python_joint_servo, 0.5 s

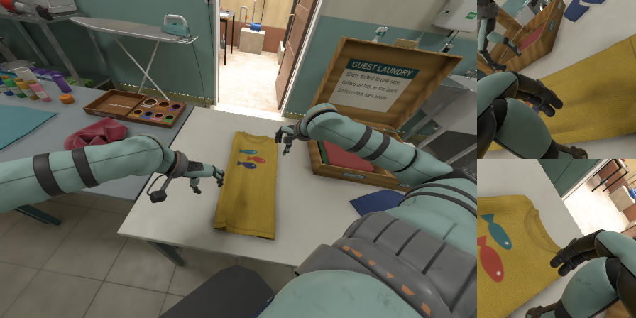R joints -18 79 30 130 82 -88 80, 393 -448 923, 0 1 -100, 93 -38 0, 50, tips 12 8 105, 18 71 105, 3 71 105. L joints 96 27 -82 95 120 -44 -13, 385 -150 900, -11 -14 -98, 18 97 -15, 50, tips 13 -8 105, 18 -70 105, 4 -71 106. Torso joints 197. Base. Head -34 40. Camera 157 -50 1314, 50 -43 -75, -56 -83 10
right.servo_j([-0.307, 1.377, 0.525, 2.275, 1.430, -1.543, 1.400])
right.gripper.move(0.050)
right.move_thumb(0.012, 0.008, 0.105)
right.move_index(0.018, 0.071, 0.105)
right.move_middle(0.003, 0.071, 0.105)
left.servo_j([1.672, 0.476, -1.436, 1.657, 2.101, -0.766, -0.225])
left.gripper.move(0.050)
left.move_thumb(0.013, -0.008, 0.105)
left.move_index(0.018, -0.070, 0.105)
left.move_middle(0.004, -0.071, 0.106)
torso.move(0.197)
base.move(0.000, 0.000, 0.000)
head.move(-0.601, 0.700)

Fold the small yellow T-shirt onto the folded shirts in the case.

right.servo_j([-0.309, 1.377, 0.533, 2.277, 1.435, -1.547, 1.402])
right.move_middle(0.003, 0.070, 0.105)
left.servo_j([1.870, 0.334, -1.591, 1.495, 1.964, -0.636, 0.112])
left.move_index(0.018, -0.071, 0.105)
torso.move(0.196)
